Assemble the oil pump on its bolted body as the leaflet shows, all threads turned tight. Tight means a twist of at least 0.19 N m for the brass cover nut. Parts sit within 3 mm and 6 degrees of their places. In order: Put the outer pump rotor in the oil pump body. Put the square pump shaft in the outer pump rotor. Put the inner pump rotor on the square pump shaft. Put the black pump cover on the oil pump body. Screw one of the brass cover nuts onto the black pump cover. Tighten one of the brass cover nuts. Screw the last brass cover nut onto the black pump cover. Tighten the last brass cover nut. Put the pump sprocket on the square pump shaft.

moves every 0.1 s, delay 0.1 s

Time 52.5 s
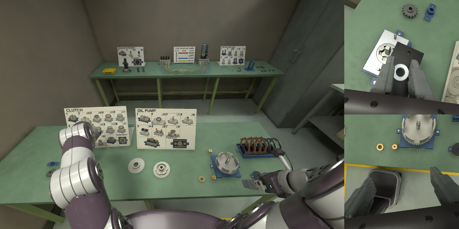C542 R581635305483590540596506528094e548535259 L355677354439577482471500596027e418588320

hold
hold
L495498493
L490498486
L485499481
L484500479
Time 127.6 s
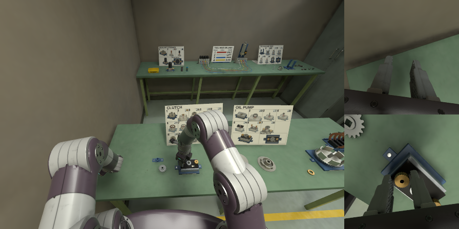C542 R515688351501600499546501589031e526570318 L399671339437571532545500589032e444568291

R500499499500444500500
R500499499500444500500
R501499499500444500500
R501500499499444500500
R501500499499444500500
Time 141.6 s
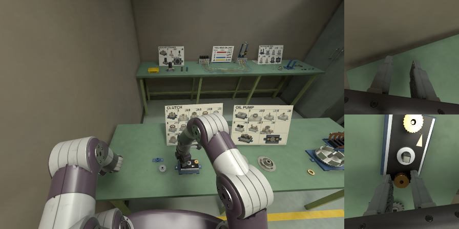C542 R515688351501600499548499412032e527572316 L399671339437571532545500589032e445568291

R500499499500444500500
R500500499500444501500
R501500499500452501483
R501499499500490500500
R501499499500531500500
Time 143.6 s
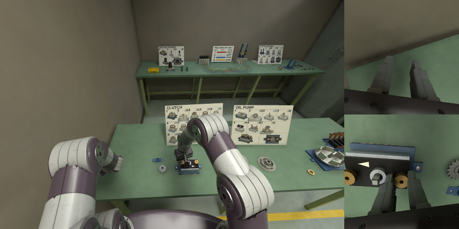C542 R515688351501600499402501480023e527572316 L399671339437571532545500589032e444568290

R501499498500556500500
R501499498500556500500
R501499498501556500500
R501499498501556500500
R501499498500556500500
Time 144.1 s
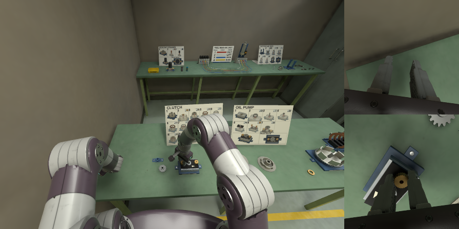C542 R515688351501600499433501574023e527572316 L399671339437571532545500589032e445568291

R500499498500556500500
R500499498500556500500
R500499499500556500500
R500499499500556500500
R500499499501556500500
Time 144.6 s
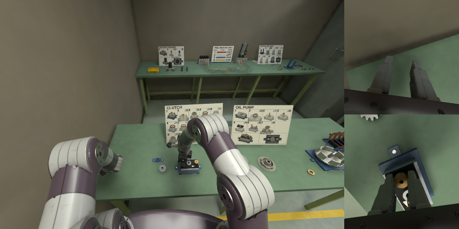C542 R515689351501600499529501596023e527572316 L399671339437571532545500589032e444568291

R501499499501552500500
R501499499500533500500
R501499499500513500500
hold
hold
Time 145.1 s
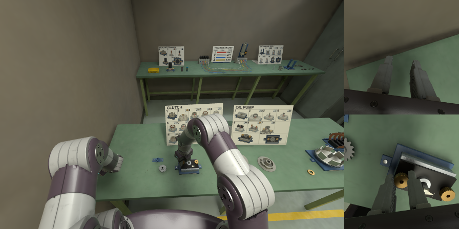C542 R515689351500600499584500554023e527572316 L399671339437571532545500589032e445568291

R501499499500477500510
R501499499500455500508
R500499499500446500500
R500499499500445500500
R501499499500445500500
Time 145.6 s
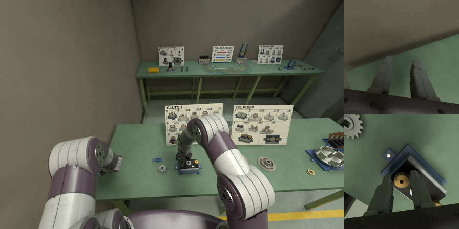C542 R515688351501600499547501588031e527572316 L399671339437571532545500589032e444568291

R501499499500445500500
R501499499500445500500
R500499499499446500500
R500499499499446500500
R500500499500445500500
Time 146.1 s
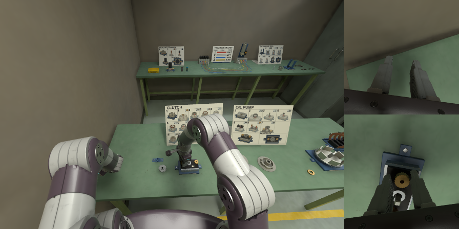C542 R515688351501600499450501587031e527572316 L399671339437571532545500589032e444568291

R501500499500445500500
R501499499499445500500
R501499499499445500500
R501499499500445500500
R501499499500446500500
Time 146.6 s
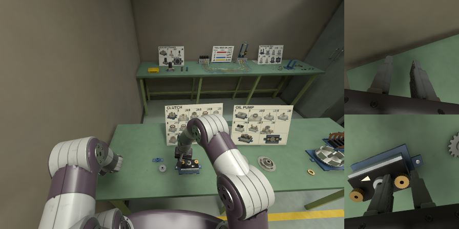C542 R515688351501600499400501504031e527572316 L399671339437571532545500589032e444568291

R500499499499446500500
R500499499499445500500
R501499499500445500500
R501499499500446501500
R501499499500445500500
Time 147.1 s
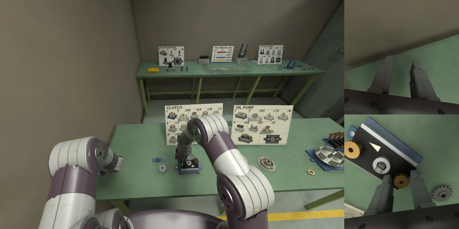C542 R515688351501600499443500418031e527572316 L399671339437571532545500589032e445568291

R501499500500445500500
R500499499500445500500
R500500499500446500500
R501500499500445500500
R501499499500445500500
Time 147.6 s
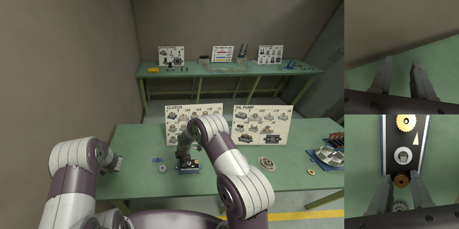C542 R515688351501600499539499408031e527572316 L399671339437571532545500589032e444568291

R501499499500453500483
R500499499500490500500
R501499499500532500500
R501499499500553500500
R501499499500556500500
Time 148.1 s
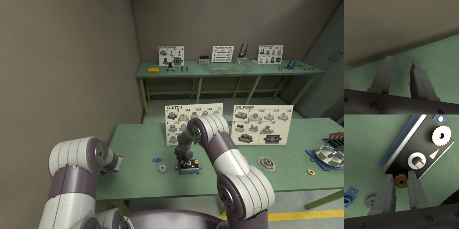C542 R515688351501600499570499429024e527572316 L399671339437571532545500589032e444568291

R501500499500556500500
R501500499501556500500
R501500499501556500500
R501500499500556500500
R501500499500556500500
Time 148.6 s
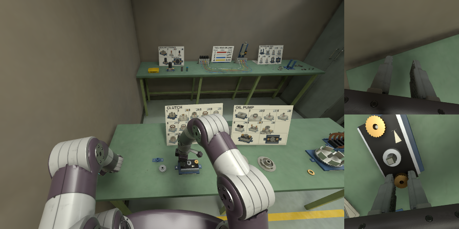C542 R515688351501600499475499403024e527572316 L399671339437571532545500589032e445568291

R501500499500556500500
R501500499500556500500
R501500499501557500500
R501500499501557500500
R501500499500556500500
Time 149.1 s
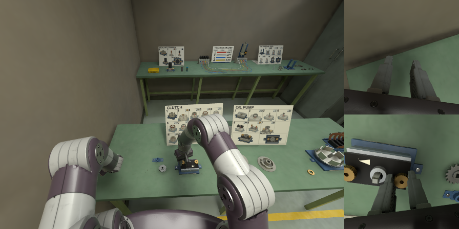C542 R515688351500600499404500472024e527572316 L399671339437571532545500589032e445568291

R501500499500557500500
R501500499500557500500
R501500499500556500500
R501500499500553500500
R501500499501534500500
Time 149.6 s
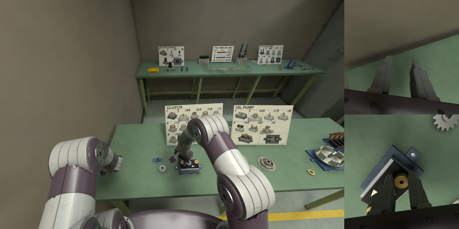C542 R515689351500600499426501567025e527572316 L399671339437571532545500589032e445568291

R501499499501513500500
R501499498500503500500
hold
R501499499500504500500
R501499499500519500500
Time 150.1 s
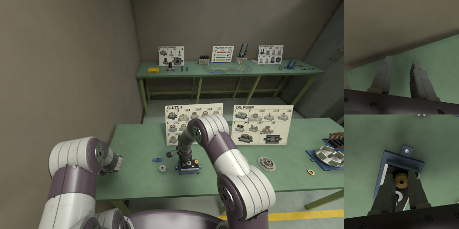C542 R515689351500600499449501586024e527572316 L399671339437571532545500589032e445568291

R501499499500535500500
R501499499500544500500
R501499499500542500500
R500499499500527500500
hold
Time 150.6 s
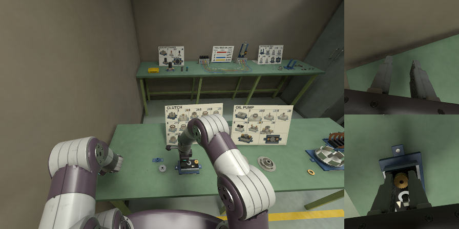C542 R515689351500600499504501600025e527572316 L399671339437571532545500589032e444568291

hold
hold
R501499499500500500510
R501499499500500500508
hold
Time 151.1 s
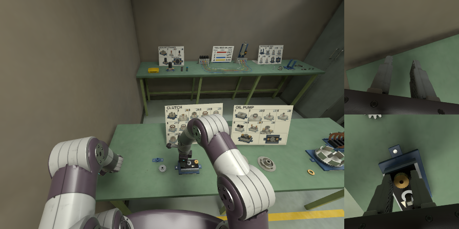C542 R515689351501600499512501599034e527572316 L399671339437571532545500589032e444568291

hold
R500500499500490500500
R500500499500472500500
R501499499500468500483
R501499499500482500500
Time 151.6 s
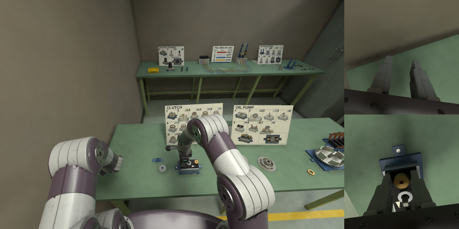C542 R515689351501600499488501599024e527573316 L399671339437571532545500589032e444568291

hold
hold
R500499499500504500500
R500499499500514500500
R501499499501522500500
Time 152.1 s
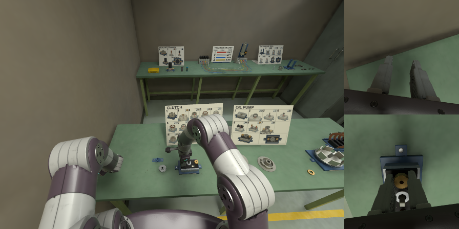C542 R515689351501600499483502599024e527573316 L399671339437571532545500589032e444568291

R501499499501524500500
R501499499500519500500
R501499499500510500500
hold
hold
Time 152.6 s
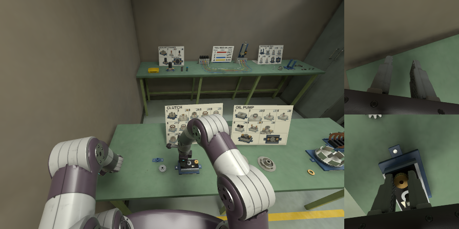C542 R515689351501600499512501599024e527572316 L399671339437571532545500589032e444568291

R500499499500515500500
R500499499500530500500
R501499499500536500500
R501499499501535500500
R501499499501536500500
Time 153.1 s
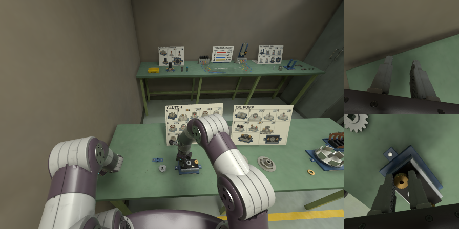C542 R515689351501600499550501587024e527573316 L399671339437571532545500589032e445568291

R500499499500534500500
R500499499500522500500
hold
R501499499
R501499499500501500500
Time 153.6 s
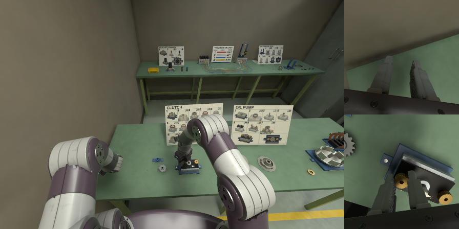C542 R515689351501600499579500562024e527572316 L399671339437571532545500589032e444568291

R501499499500501500510
R501499499500501500508
hold
hold
R500499499500496500500
R500499499500478500500
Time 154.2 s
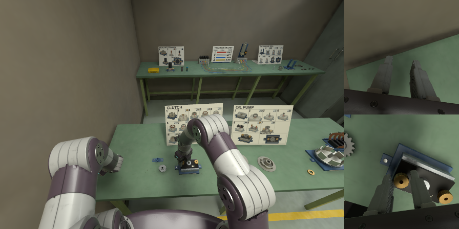C542 R515689351501600499580500561031e527572316 L399671339437571532545500589032e444568291

R501499499500458500500
R501500499500448500500
R501500499500447500500
R501500499500447500500
R500500499499447501500
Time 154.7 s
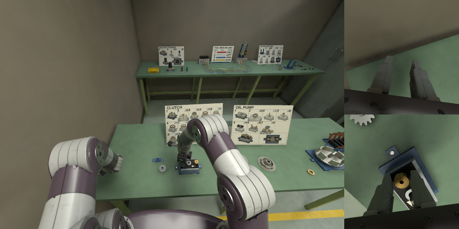C542 R515689351501600499521501598031e527573316 L399671339437571532545500589032e444568291

R500501499499446501500
R501501499500450500500
R501500499500468500500
R501499499500492500483
R501499499500521500500
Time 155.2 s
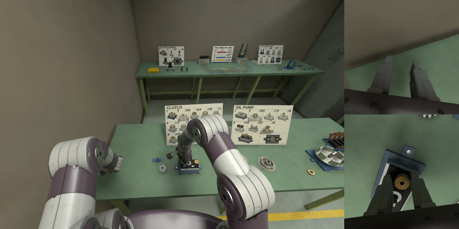C542 R515689351501600499440501580031e527573316 L399671339437571532545500589032e444568291

R501500499500544500500
R501500499500556500500
R501499499501558500500
R501499499501557500500
R500499499500554500500e499498503 Le500500499
